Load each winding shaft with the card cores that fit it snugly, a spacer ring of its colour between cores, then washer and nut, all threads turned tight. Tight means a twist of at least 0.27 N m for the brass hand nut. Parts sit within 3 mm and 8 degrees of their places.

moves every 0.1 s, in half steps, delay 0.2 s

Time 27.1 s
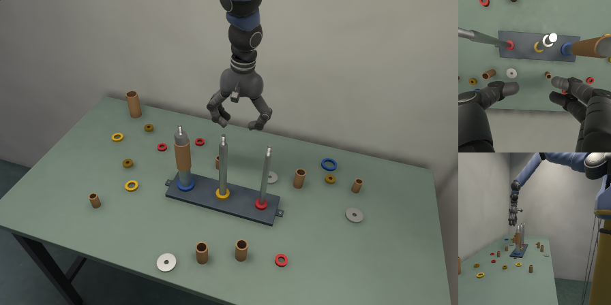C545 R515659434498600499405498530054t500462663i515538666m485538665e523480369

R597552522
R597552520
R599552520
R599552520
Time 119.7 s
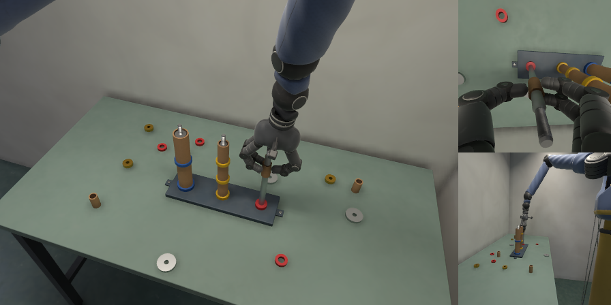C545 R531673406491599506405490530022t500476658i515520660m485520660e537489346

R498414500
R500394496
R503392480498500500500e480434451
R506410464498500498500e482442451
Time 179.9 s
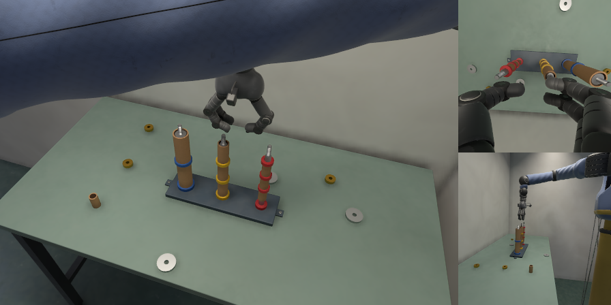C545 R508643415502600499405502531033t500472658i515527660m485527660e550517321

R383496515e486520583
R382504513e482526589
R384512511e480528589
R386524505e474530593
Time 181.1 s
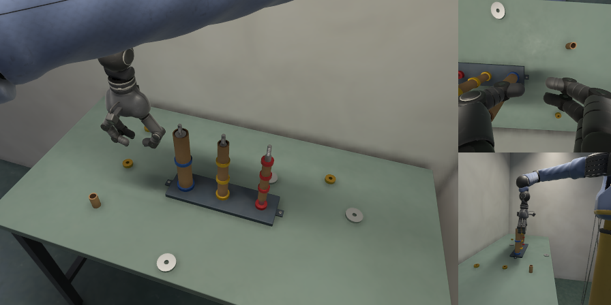C545 R442663418501600499405501531033t500472658i515527660m485527660e533532377

R411568476
R413568474
R415570472
R421572469500500502500
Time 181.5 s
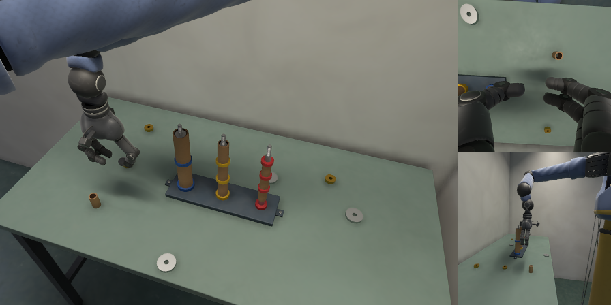C545 R424678414501600499405501531033t500472658i515527660m485527660e519539397

R427574471
R447566478e444538546
R469552483e461524530
R488528493
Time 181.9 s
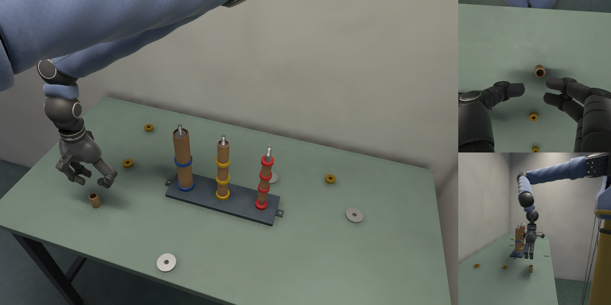C545 R408694408501600499405501531033t500472658i515527660m485527660e502550413

R496508494
hold
hold
hold
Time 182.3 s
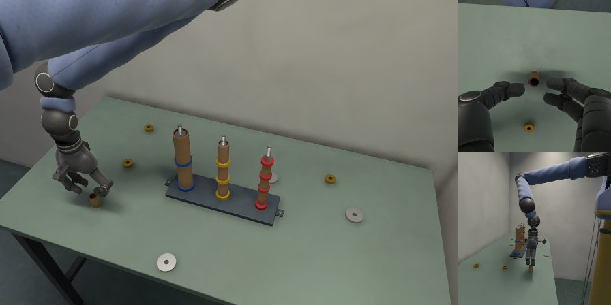C545 R405700407500600499405501531033t500472658i515527660m485527660e496554418

hold
R502498498
hold
R502496496
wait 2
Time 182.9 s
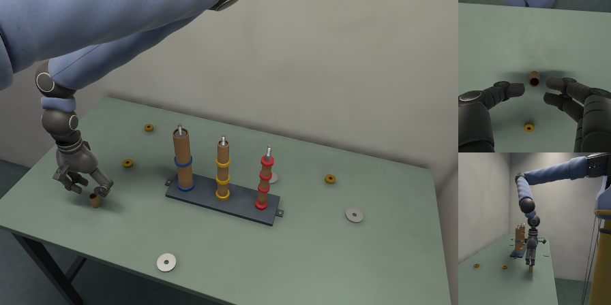C545 R405700407500600499405500531033t500472658i515527660m485527660e496554418

hold
R502518496t500501500i500499500m500499500
R502538496500498500500t500503499i500497499m500497499
R502544496t500501500i500499500m500499500
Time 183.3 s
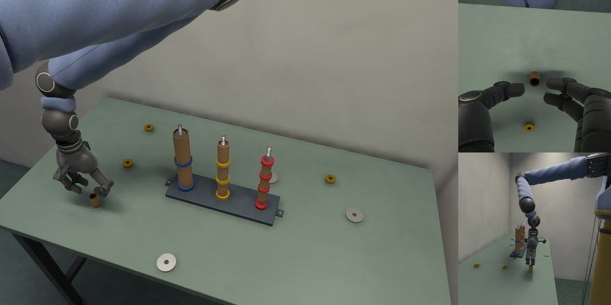C545 R406700407500600499405500531033t500472658i515527660m485527660e497554418

R500536498t500502499i500498499m500498499
R500530496t500500501i500500501m500500501
R502526496m500500501
R500514496m500500501
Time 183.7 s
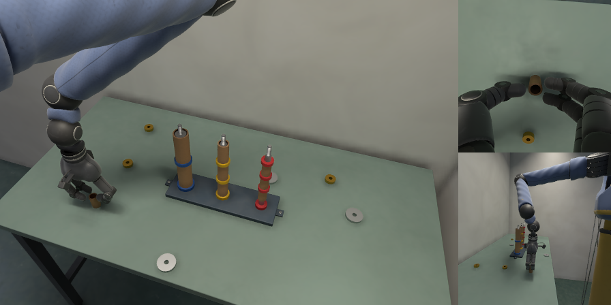C545 R406709407500600499405501530029t500474658i515525660m485525660e494557419

R500504498
Ri500500499m500500499
hold
Rt500504500i500495500m500495500
Rt500505500i500495500m500495500
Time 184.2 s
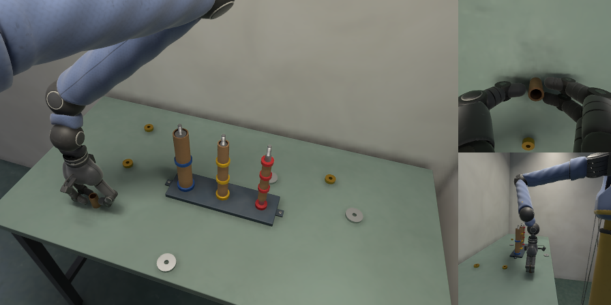C545 R406712407500600499405500530029t500474659i515525660m485525660e492559420

R500500496i500495500m500495500
Rt500503500i500495500m500495500
R500498498t500503500i500495500m500495500
Ri500495500m500495500
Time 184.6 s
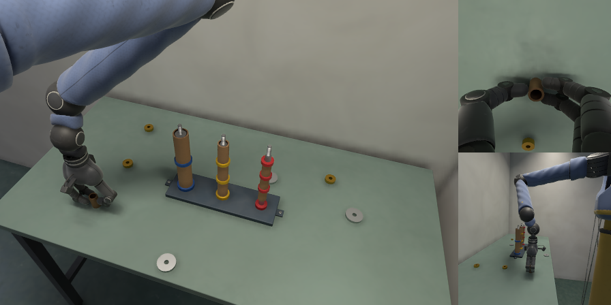C545 R406712407500600499405500530020t500478659i515521660m485520660e492559420

Rt500498500i500495500m500501500
Rt500502498i500498499m500497498
Rt500509495i500494496m500493496
Rt500512493i500493495m500490495
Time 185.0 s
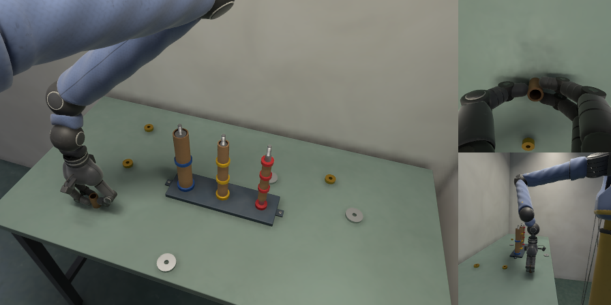C545 R406712407500600499405500530017t500478659i515516661m485518661e492559420

R500494498t500509495i500494496m500492496
R502474498t500509496i500492496m500491496
R510450500
R528426507
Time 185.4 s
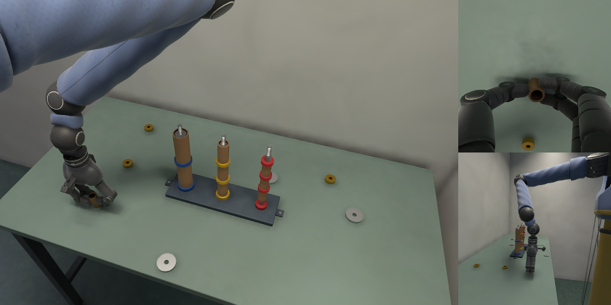C545 R406712407500600499405500530014t500480657i515516660m485518660e492559420

R545410514t500510495i500491495m500490495
R557404518t500511494i500490494m500489494
R565406519500500500500t500513493i500489493m500487493
R567408521i500488493
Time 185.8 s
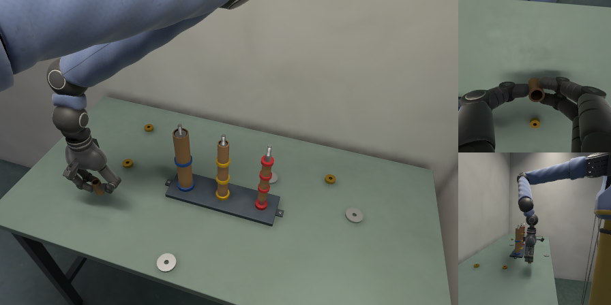C545 R413696409500600499405500530014t500480658i515516660m485518660e502551413

R569408519500500500500e582452414
R569408517e578460408
R569408513500500500500
R569408513
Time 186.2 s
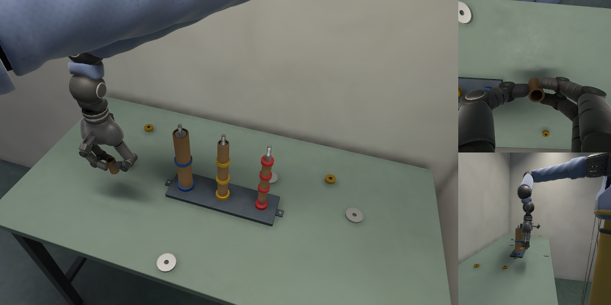C545 R427678414499600500405499530014t500480658i515516660m485517660e518540398

R571410511500500500500
R571408511
R573410511e552476406
R578418509e548478406
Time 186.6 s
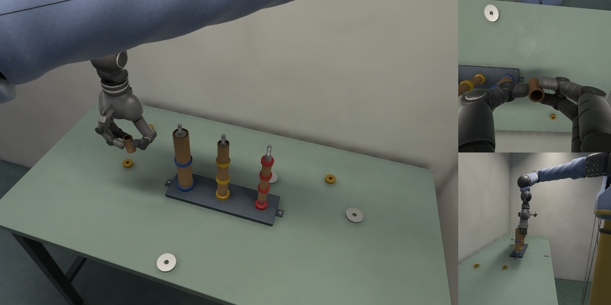C545 R441659417498600500405498530014t500480658i515516660m485517660e532532379

R586426506500500500500e542480404
R596438506e536476404
R604454501e532476405
R610470497500500500500e526480407
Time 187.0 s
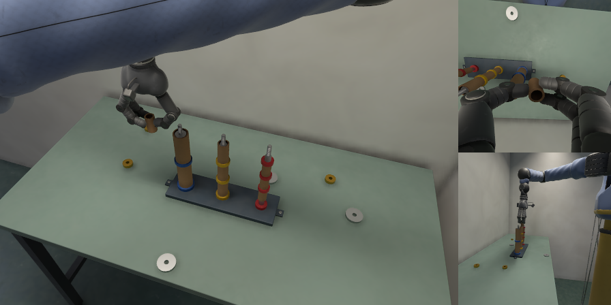C545 R458643419497600500405497530014t500480658i515516660m485517660e542527359

R610482495t500512494i500489493e522482413
R612496491t500508496i500492495m500490495e520484415
R612502487500502500500t500509496i500491495e516484419
R611504481t500508496e513486423
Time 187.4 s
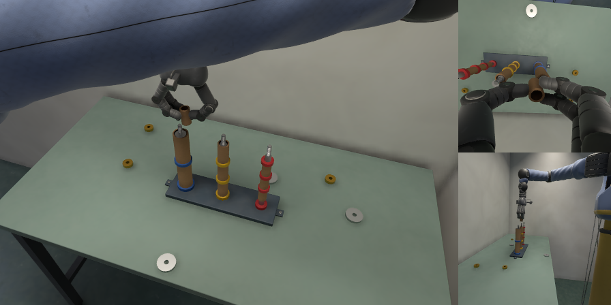C545 R481638418497600500405497530014t500480658i515516660m485517660e548523339

R611502479500500500500e509486430
R607502475e507490434
R607502471502500500500e503490438
R605504467e503492436
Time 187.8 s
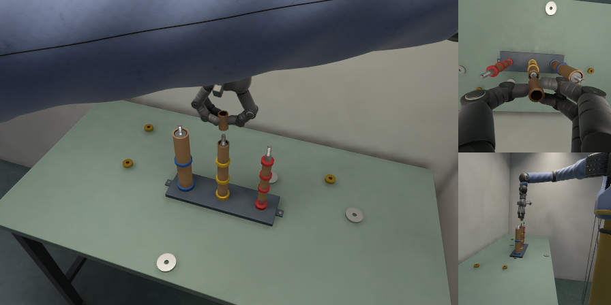C545 R504639415496600500405496530014t500480658i515516660m485517660e550520322

R601502466e500488448
R581502470500500500500e495468472
R555500480e492454492
R526498489e494468504
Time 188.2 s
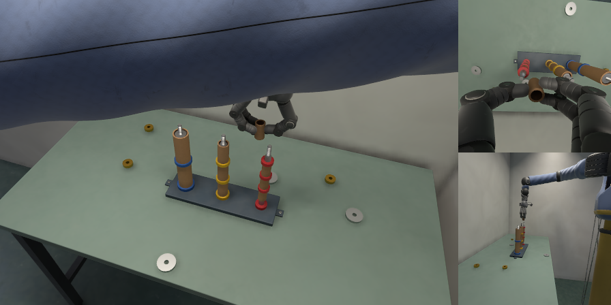C545 R526640408495600501405495530014t500480658i515516660m485517660e551517308

Re498490506
R498496500
R498498500
hold
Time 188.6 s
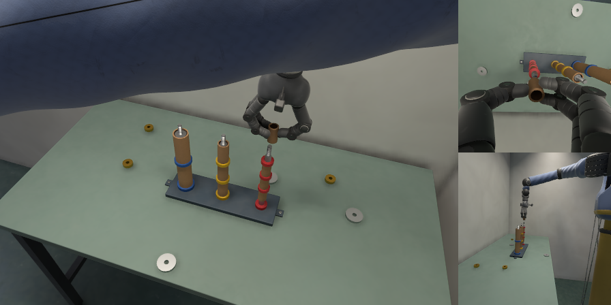C545 R532641406494600501405494530014t500480658i515516660m485517660e549510305

hold
R494498502
hold
R494498502
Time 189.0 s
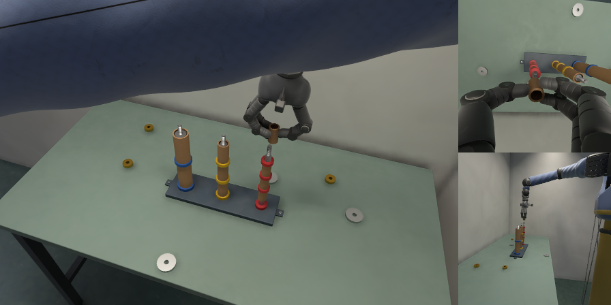C545 R532641406495600501405495530014t500480658i515516660m485517660e549510305

hold
hold
hold
R494508500502500502500
R492518500502500504500
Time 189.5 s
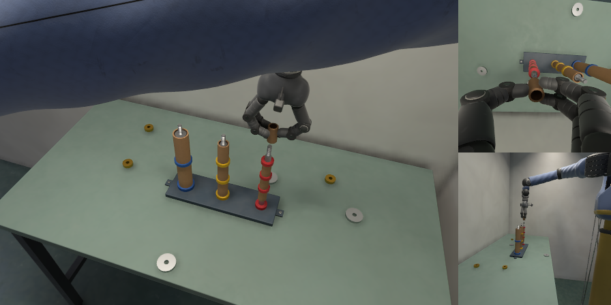C545 R532641407495600501405495530014t500480658i515516660m485517660e549510306

R494522500502500504500
R496520500502500504500
R498520500
R498522498
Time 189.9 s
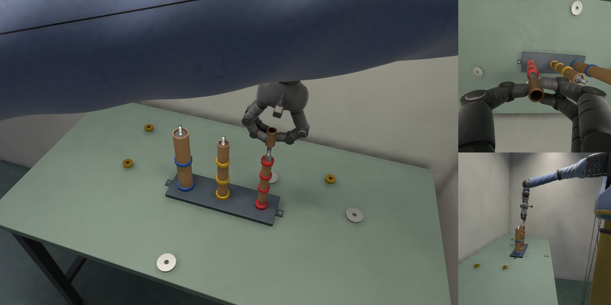C545 R531645407492600502405492530014t500480658i515516660m485517660e550512305

R496526498t500508497
R496526500
R496526500e505522512
R496526500e505526512
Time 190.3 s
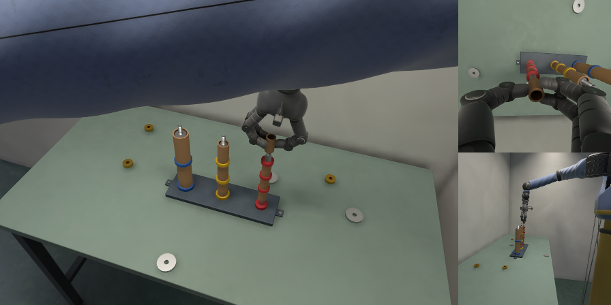C545 R531650406491600503405491530014t500480658i515516660m485517660e550515306

R496528500
R498534500
R498542500t500509497i500490494m500489494
R496548498t500510496i500489493m500488493
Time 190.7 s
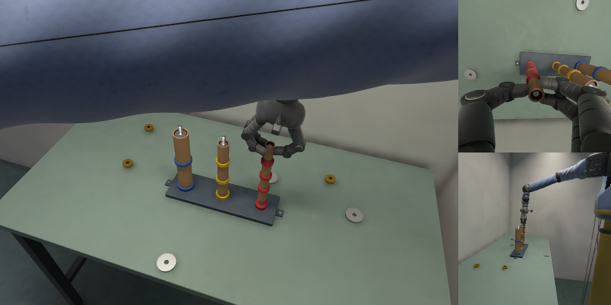C545 R531656406491600503405491530014t500480658i515516660m485517660e551519307

R496550498t500512495i500488493m500487493
R498552500t500514493i500489495m500488494e503536522
R498538500
hold
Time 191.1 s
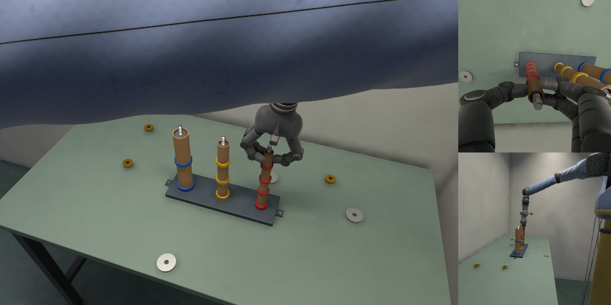C545 R531664406492600503405491530015t500480657i515516659m485517659e551522310

hold
hold
hold
hold
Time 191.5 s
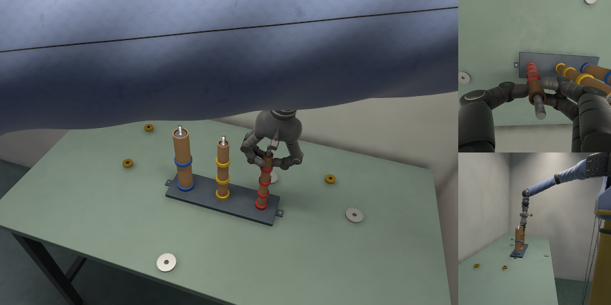C545 R531667406492600503405491530015t500481656i515517659m485518659e552524311

hold
hold
hold
hold
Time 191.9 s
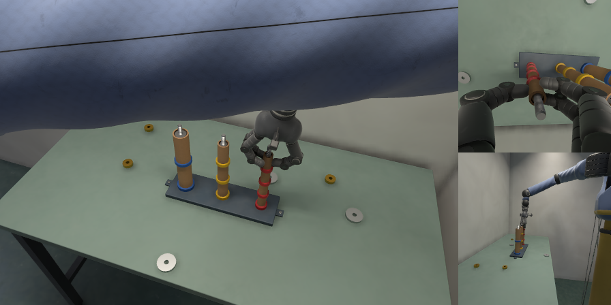C545 R531667406492600503405491530015t500481656i515517660m485518659e552524311

hold
hold
hold
Rt500509496i500491496m500491496
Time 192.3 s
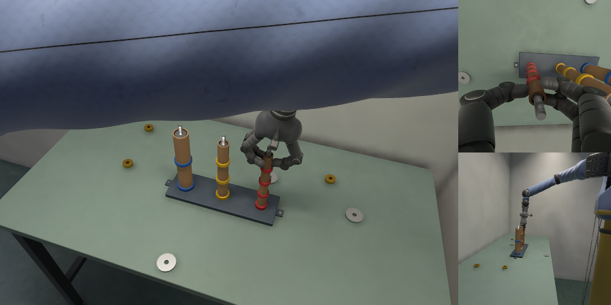C545 R531667407492600503405491530015t500481656i515517660m485518659e552524311

R496506498t500502499i500498499m500498499
Rt500499500i500501500m500501500
R496504500t500497500i500503500m500502500
Rt500496501i500504501m500504501
Rt500494502i500507501m500507501
Rt500486503i500516500m500515500
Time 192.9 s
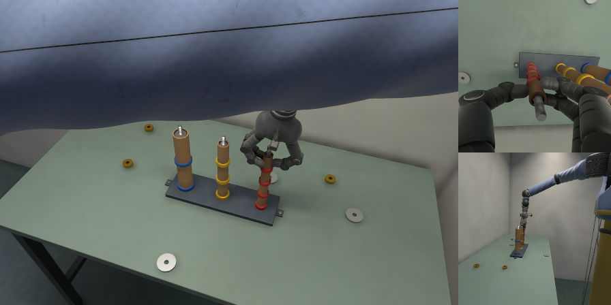C545 R531667406492600503405491530016t500480655i515518659m485519659e552524311

R496492498t500485506i500516504m500515504
R496474498
R496450500
R498422500e497472486
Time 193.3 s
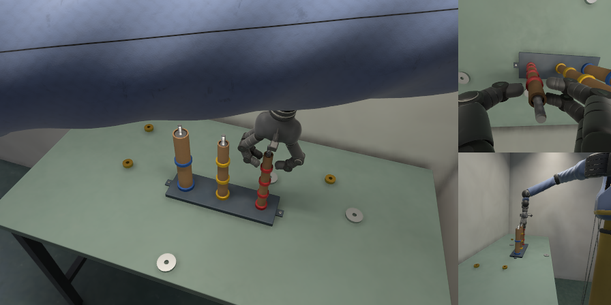C545 R531668407492600503405491530042t500467659i515531660m485531660e552524311

R494406496e495462482
R473420481e495468478
R446450466498500498500e497480478
R428494453e501502480
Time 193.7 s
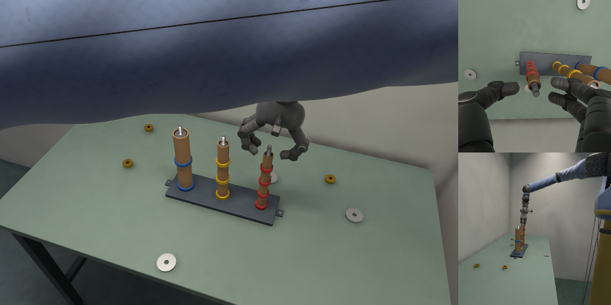C545 R531654406492600503405491530052t500462662i515537664m485536664e551517306

R420530447498500498500e504516492
R420552447e506526498
R422560449498500498500e506532508
R424562449e506536510
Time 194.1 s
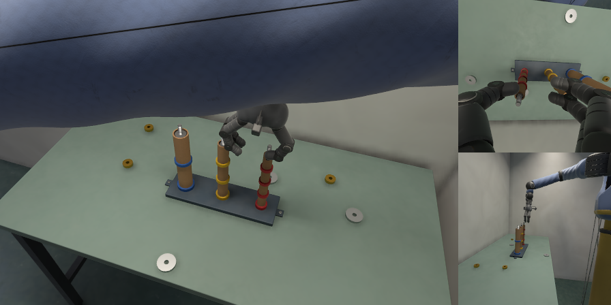C545 R518651397493600502405493530052t500462662i515537664m485536664e550516301

R426564449e505540516
R428564449500500498500e505540520
R428566451e503544530
R426566451498500498500e505546532
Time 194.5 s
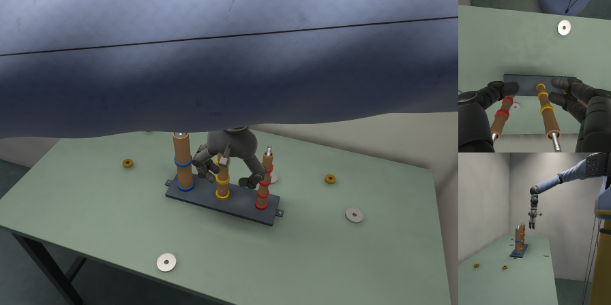C545 R503664387495600502405494530052t500462662i515537664m485536664e551522302

R428568451e504552536
R428566453e504556538
R428568451498500498500
R428568451e498562546
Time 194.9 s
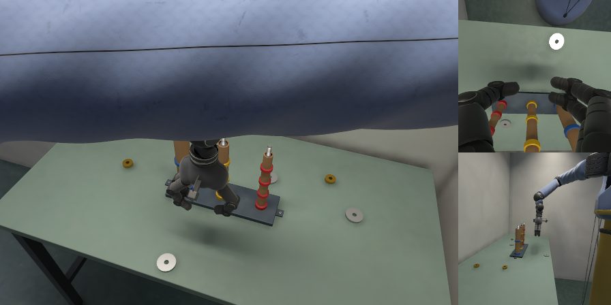C545 R488678376496600501405496530052t500462662i515537664m485536664e552531308

R430570451e496564544
R434572455500500500500e492568544
R444570462500500498500e493574532
R467548479e495592468
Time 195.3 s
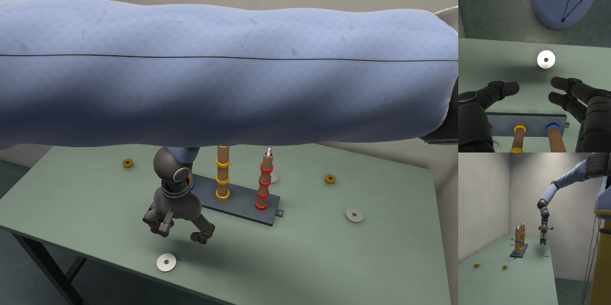C545 R474693366498600501405498531052t500462662i515537664m485536664e552544317

R488520493e492610398
R494512492e482628365
R489514488e473616391
R490514492498500500500e480572447
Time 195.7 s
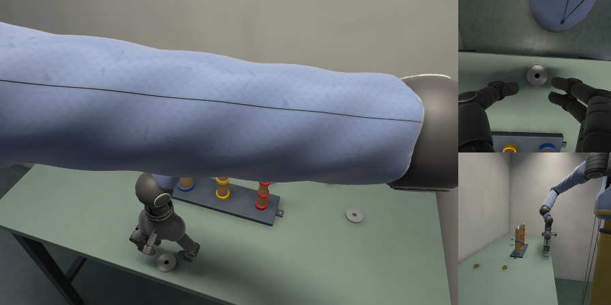C545 R467704362499600501405499530052t500462662i515537664m485536664e551562312

R492512498
R494512502
R494508500
hold
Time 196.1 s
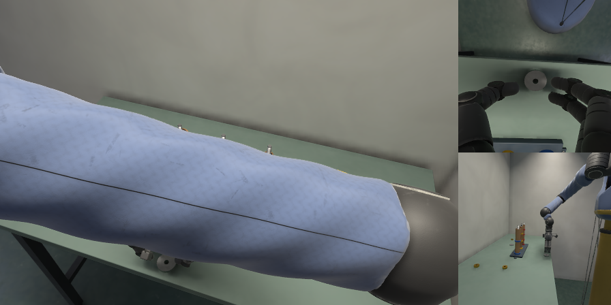C545 R466707360498600500405498530052t500462662i515537664m485536664e547578297

hold
hold
hold
hold
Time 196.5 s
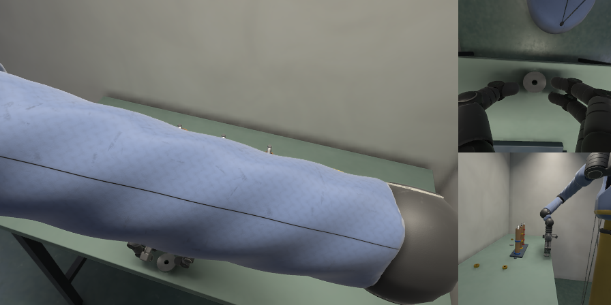C545 R465708360498600500405498530052t500462662i515537664m485536664e547579298

hold
R500498500
hold
hold
hold
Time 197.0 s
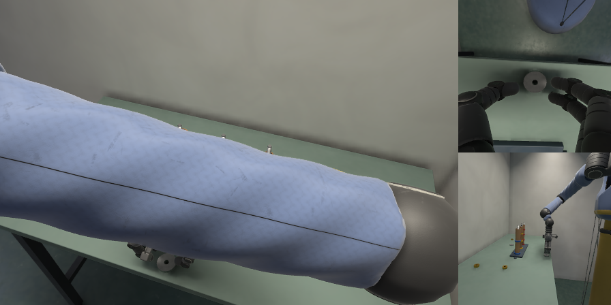C545 R465708360498600500405498530052t500462662i515537664m485536664e547579298

R498514502e489534474
R498528502e476564449
R500532500e469572443
R498524498e472560455
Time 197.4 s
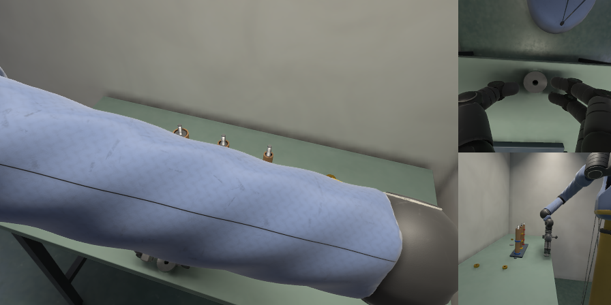C545 R466710360498600500405498530052t500462662i515537664m485536664e546581296

R498518500e481540473
R498512502e490522490
hold
hold
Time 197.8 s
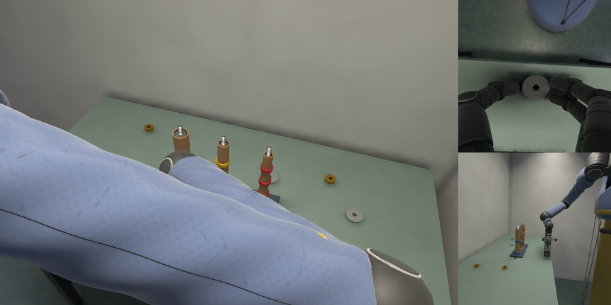C545 R466715360498600500405498530052t500462662i515537664m485536664e540593286

hold
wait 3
R498496500e502502502
Re506506506
Re508508508
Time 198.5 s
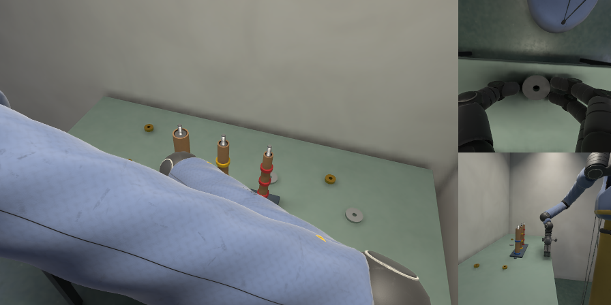C545 R466716360498600500405498530052t500462662i515537664m485536664e540594286

R498500500e506508508
Re504506506
hold
hold
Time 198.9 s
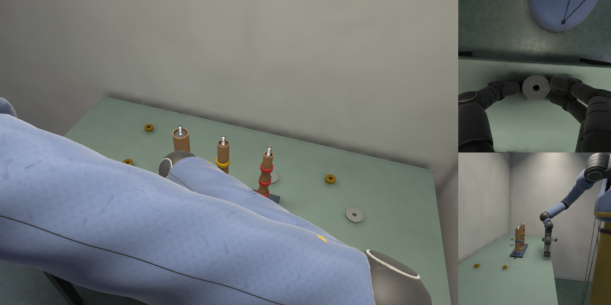C545 R466716360498600500405498530052t500462662i515537664m485536664e541595287

hold
hold
R494502500e505494514
R492504500e509486524
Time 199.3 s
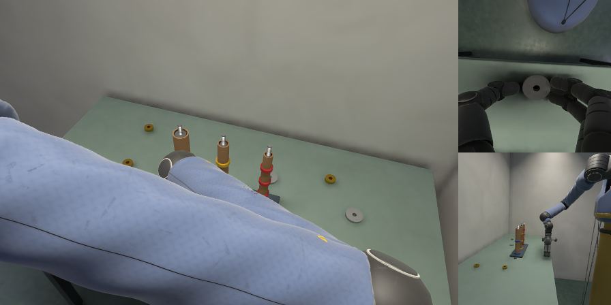C545 R466716360498600500405498530052t500462662i515537664m485536664e542596287

R494506500e507488522
R496506500e502494510
hold
Rm500501500
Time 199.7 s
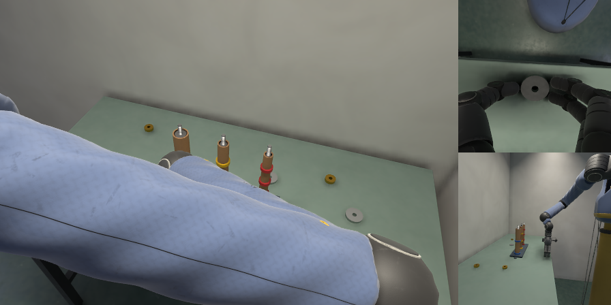C545 R465716360499600500405499530052t500462661i515536663m485536663e543593291

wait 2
R498508500t500506498i500495497m500496497
Rt500505498
R498508500m500495497e496512490
Ri500497499e496510490
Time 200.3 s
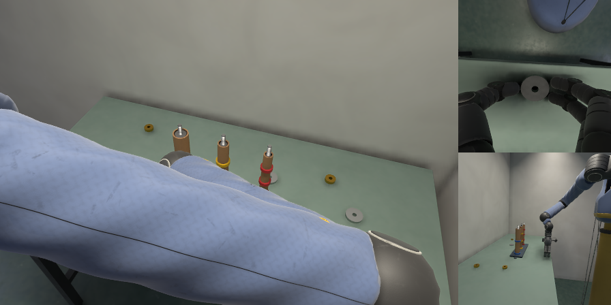C545 R465716360498600500405499530051t500463661i515536663m485536663e543593291

Rt500496502i500495500m500499500
Ri500495500
Ri500495500
Rt500504500i500500499m500499500
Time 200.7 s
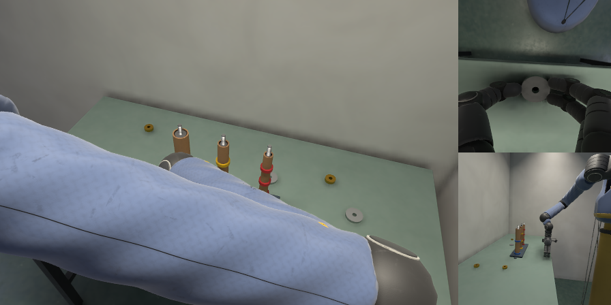C545 R465717360498600500405498530043t500466658i515531660m485532660e543594291

Rt500506499i500499499m500497499
R500498498
R500480502e513468523
R498456508t500504499i500497499e526434553
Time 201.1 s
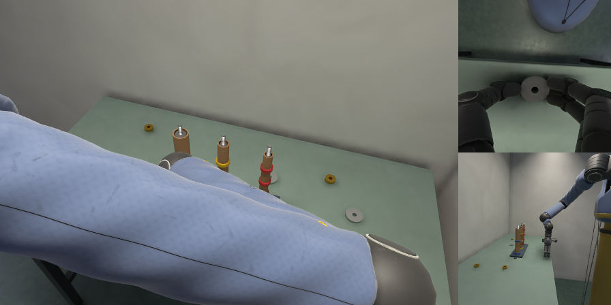C545 R465717360499600500405499530042t500467659i515530660m485532660e543594291

R499428526m500497499e529422567
R502412542e523432561
R504406554e517438563
R505406560e513444564
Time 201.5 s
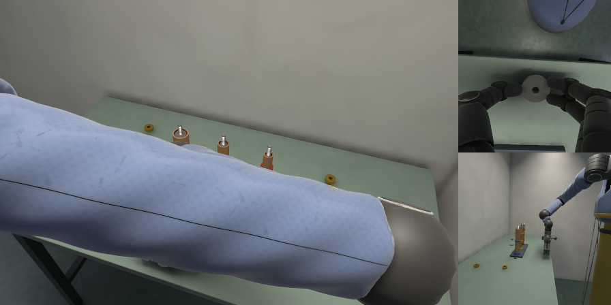C545 R466709363498600500405498530040t500468659i515530660m485532660e547583299

R505408564e509448562
R505408566e504456556
R505410566e502460552
R505410568e500466550
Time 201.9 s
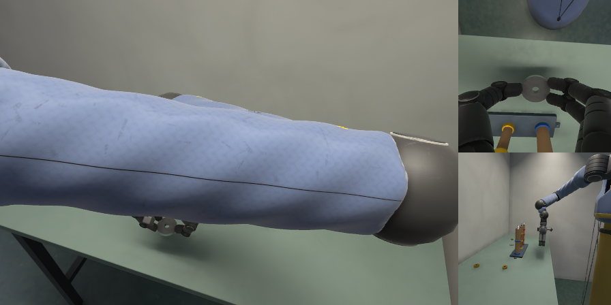C545 R467690374498600500405498530040t500468659i515530660m485532660e550571312

R507410568e498468548
R507410568e496476546
R507408568500502498500e498468546
R505412570e496450556
